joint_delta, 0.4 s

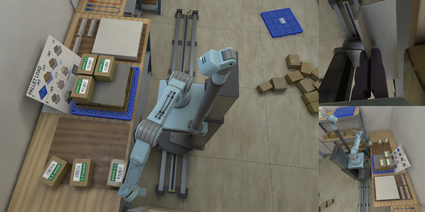R joints -71 61 1 78 -15 49 150, 255 581 37, 0 -2 -100, 100 1 0, 2. Torso joints 591. Base. Camera 109 619 1391, 4 -39 -92, -99 -12 0

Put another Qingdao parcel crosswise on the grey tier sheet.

R527512499468494523464498 B500500500
